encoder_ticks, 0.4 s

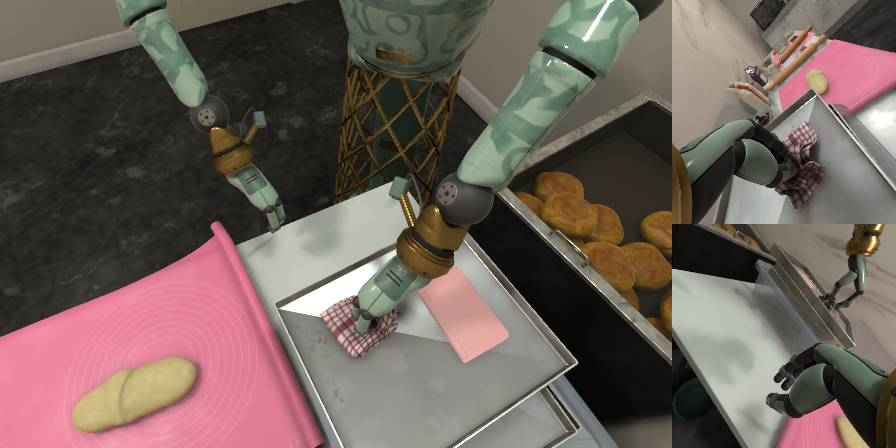R joints 96 44 34 104 17 4 -113, 372 -142 788, 1 1 -100, 54 84 1, 15, tips 13 26 104, 18 53 105, 3 53 105. L joints 112 6 20 81 32 2 -65, 510 81 867, 2 -1 -100, -88 47 -3, 2, tips 13 -34 103, 17 -48 105, 4 -49 105. Torso joints 694. Camera 682 93 1355, -50 -18 -85, -32 95 -1
3142,2550,2440,3234,2243,2098,758,15,13,26,104,18,53,105,3,53,105,3323,2120,2272,2967,2416,2068,1307,2,13,-34,103,17,-48,105,4,-49,105,694

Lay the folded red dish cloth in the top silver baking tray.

3142,2548,2440,3233,2244,2098,758,15,13,25,104,18,53,105,3,53,105,3303,2098,2254,2937,2424,2052,1316,17,13,-25,104,18,-54,105,4,-54,105,694
